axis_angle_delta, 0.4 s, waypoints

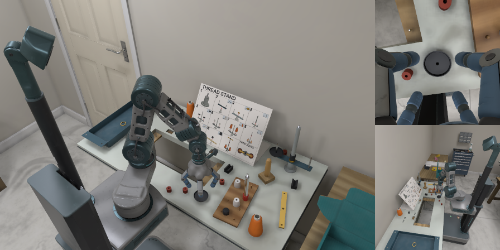R 346 -111 90, 1 0 -100, -79 -62 -1, 84, tips 0 -52 158, 51 0 157, 0 51 157, -51 0 157. Base. Camera -335 -708 1206, 55 53 -65, 64 -76 -7

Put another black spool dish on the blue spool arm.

position: -0.4 0.1 -6.8; rotation: -0.04 0.98 0.19 0.5; gripper: 8.4; index: 0.0 0.0 0.0; middle: 0.0 0.1 0.0; ring: -0.1 0.0 0.0
base: 0.0 0.0 0.0
